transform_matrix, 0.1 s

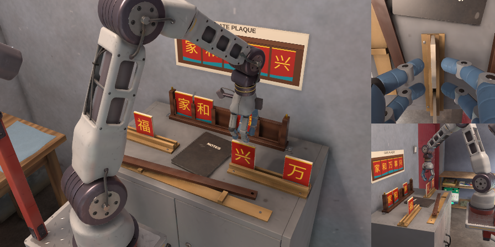R 713 -201 158, 0 0 -100, 100 0 0, 20, tips 18 -18 146, 18 18 147, -18 18 146, -18 -19 146. Base. Camera -154 -545 837, 70 44 -56, 50 -86 -6
matrix: 0.001 1.000 0.001 0.713 1.000 -0.001 -0.001 -0.201 -0.001 0.001 -1.000 0.158; gripper: 0.020; thumb: 0.018 -0.018 0.146; index: 0.018 0.018 0.147; middle: -0.018 0.018 0.146; ring: -0.018 -0.019 0.146
base: 0.000 0.000 0.000

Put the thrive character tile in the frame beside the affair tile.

matrix: 0.002 1.000 0.000 0.713 1.000 -0.002 -0.001 -0.201 -0.001 0.000 -1.000 0.145; gripper: 0.016; thumb: 0.018 -0.016 0.146; index: 0.018 0.015 0.147; middle: -0.018 0.015 0.146; ring: -0.018 -0.016 0.146
